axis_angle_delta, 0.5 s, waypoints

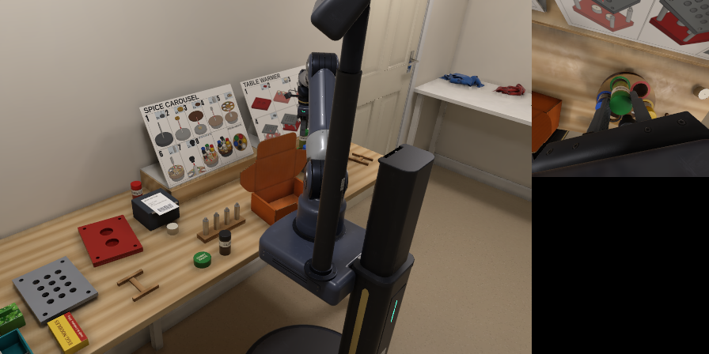R 466 -422 166, -1 0 -100, 47 -88 0, 37. Base. Camera -522 916 902, 57 -65 -50, -73 -68 5

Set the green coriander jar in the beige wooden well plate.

position: 0.0 0.2 -1.7; gripper: 2.5
base: 0.0 0.0 0.0
